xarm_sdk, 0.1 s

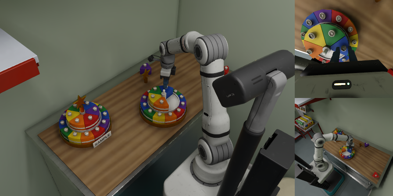R 491 -201 1046, 0 0 -100, 49 -87 0, 26. Base. Camera -180 646 1941, 51 -53 -68, -72 -69 0
arm.set_servo_cartesian([491.4, -201.5, 1046.2, 179.8, 0.0, 29.6])
arm.set_gripper_position(201)
base.move(0.0, 0.0, 0.0)

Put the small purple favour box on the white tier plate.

arm.set_servo_cartesian([507.9, -209.3, 1060.0, 179.9, -1.0, 28.1])
arm.set_gripper_position(270)
